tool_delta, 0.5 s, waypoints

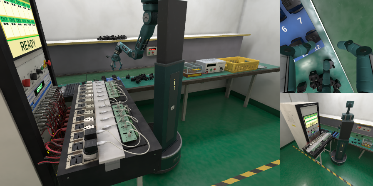R -268 412 1584, -11 97 20, 61 -9 79, 60, tips 0 -38 153, 33 19 153, -33 19 153. Base. Camera 540, -1 41 91, 100 2 0

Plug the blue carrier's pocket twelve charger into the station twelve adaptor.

R498461518514469510500t500500500i500500500m500501500 B500500500
